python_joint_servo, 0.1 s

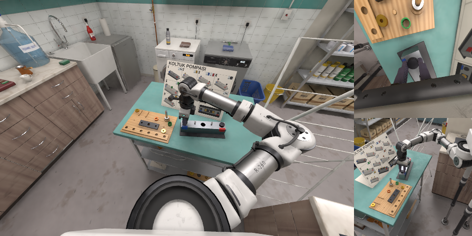R joints 64 92 -87 118 -87 92 -21, 670 -34 958, 0 0 -100, 97 -25 0, 26. Torso joints 674. Camera 248 1 1463, 66 1 -75, 2 -100 0
arm.servo_j([1.109, 1.603, -1.517, 2.057, -1.517, 1.604, -0.373])
arm.gripper.move(0.026)
torso.move(0.674)

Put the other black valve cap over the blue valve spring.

arm.servo_j([1.108, 1.610, -1.516, 2.058, -1.510, 1.600, 0.170])
arm.gripper.move(0.000)
torso.move(0.672)
